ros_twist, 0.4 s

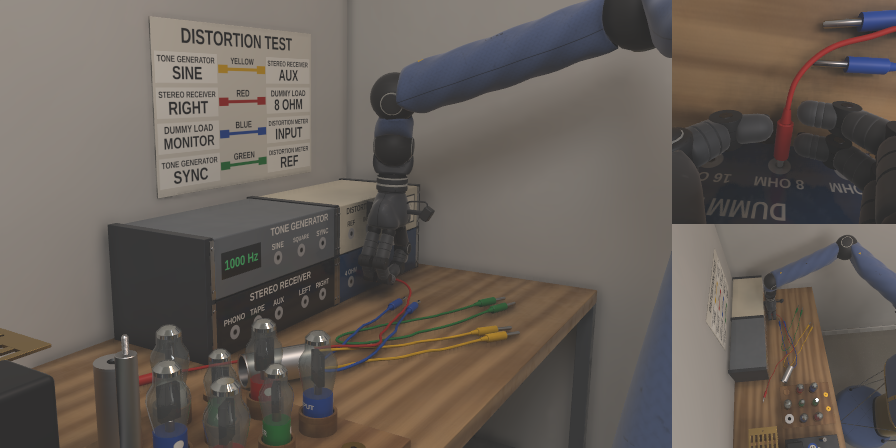R 890 -467 31, 3 1 -100, -29 96 0, 18, tips 0 -21 159, 15 20 160, -15 20 160. Base. Camera -6 528 403, 71 -68 -19, -69 -72 0

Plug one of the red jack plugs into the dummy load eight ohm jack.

twist: {linear: {x: 0.000, y: 0.000, z: 0.000}, angular: {x: 0.00, y: 0.00, z: 0.00}}
gripper: {position: 0.006}
thumb: {thumb_x: 0.000, thumb_y: 0.006, thumb_z: 0.000}
index: {index_x: 0.000, index_y: -0.009, index_z: 0.000}
middle: {middle_x: 0.000, middle_y: -0.003, middle_z: 0.000}
cmd_vel: {linear: {x: 0.000, y: 0.000}, angular: {z: 0.000}}
